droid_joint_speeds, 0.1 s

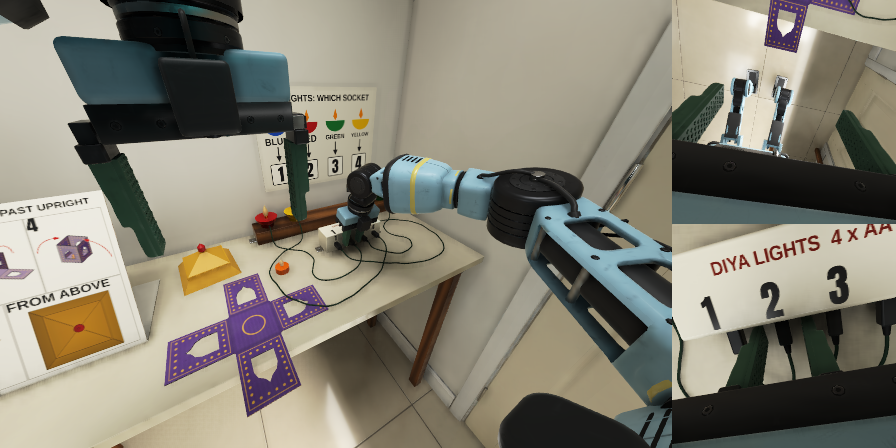R joints -44 141 70 63 98 -69 23, 704 -358 819, 24 -1 -97, -1 -100 0, 34. L joints 160 2 -81 75 123 -107 80, 429 -48 1104, 0 0 -100, 0 -100 0, 110. Torso joints 277. Base. Camera 232 -44 1202, 76 -42 -50, -48 -88 0

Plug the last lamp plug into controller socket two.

[0.28, -0.05, 0.00, 0.11, 0.06, -0.25, 0.11, 0.69, 0.00, 0.00, 0.00, -0.01, 0.00, 0.00, 0.00, 0.00, 0.000, 0.000, 0.000, 0.00]
